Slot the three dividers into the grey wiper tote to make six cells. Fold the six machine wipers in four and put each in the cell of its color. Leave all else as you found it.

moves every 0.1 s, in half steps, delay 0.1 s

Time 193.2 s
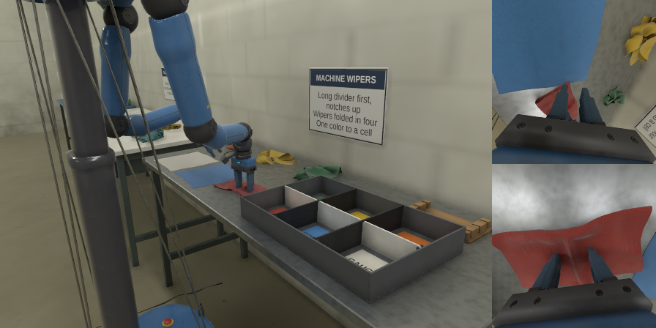C516 R492624585500600500428500569053e463546514 L464597624549587506580452536024e380548563

hold
R499508498500500503495
R499506498
R499506498500500500495
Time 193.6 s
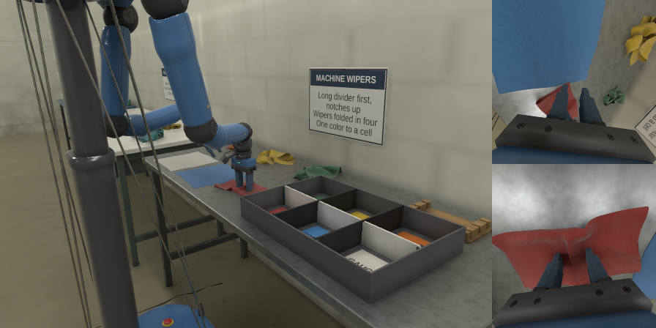C516 R492624585499600500428500569043e463546514 L464597624549587506580452536024e380548563

R499508498
R499508498500500500495
hold
R499508498500500503495
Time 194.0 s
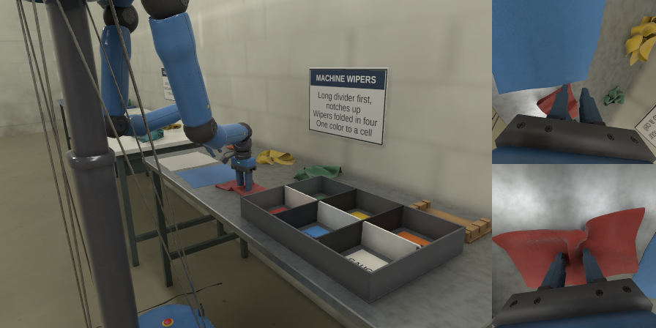C516 R492624586500600500428500569034e463546514 L464597624549587506580452536024e380548563

hold
R499508498500500500495
hold
R497508497498500501495
